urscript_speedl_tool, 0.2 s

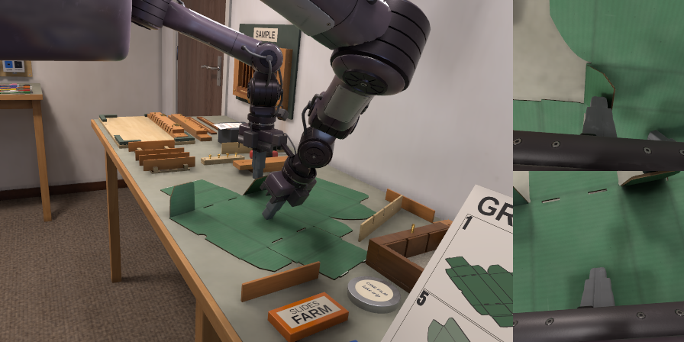R 53 376 857, -37 86 35, 74 4 67, 0. L 25 332 996, 0 100 0, 72 0 -69, 0. Base. Camera 394, 2 31 95, 100 -7 0

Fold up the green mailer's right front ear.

speedl(in_tool([0.000, 0.000, 0.000, 0.00, 0.00, 0.00]), a=5) # right
rq_move(255) # right
speedl(in_tool([-0.039, -0.071, -0.121, 0.00, 0.00, 0.00]), a=5) # left
rq_move(255) # left
set_base([0.000, 0.000, 0.00])
